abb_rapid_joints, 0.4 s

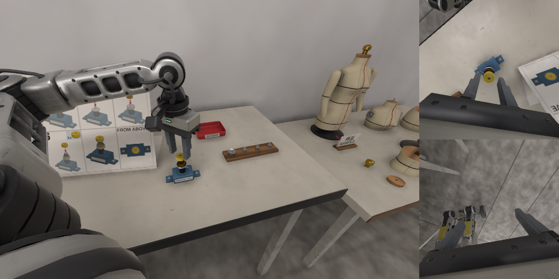R joints 7 101 8 126 108 -96 36, 303 -359 147, 0 0 -100, 0 -100 0, 110. L joints 99 81 -89 124 -83 98 -129, 335 333 102, 0 0 -100, -13 99 0, 38. Torso joints 355. Base. Head 38 36. Camera 109 54 394, 64 50 -58, 61 -79 0
T_ROB_R: MoveAbsJ [7.4,101.5,7.7,125.5,108.2,-95.5,36.4], vmax, fine, tool0;
T_ROB_R: g_MoveTo 110.0;
T_ROB_L: MoveAbsJ [99.3,81.1,-88.8,123.9,-82.9,98.1,-129.0], vmax, fine, tool0;
T_ROB_L: g_MoveTo 38.1;
Set_torso [354.7];
Set_base [0.0,0.0,0.0];
Set_head [37.9,35.8];

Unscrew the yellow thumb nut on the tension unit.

T_ROB_L: MoveAbsJ [97.4,81.5,-89.7,124.4,-84.7,95.9,-129.2], vmax, fine, tool0;
Set_base [-0.3,-0.1,0.0];
Set_head [37.8,35.8];
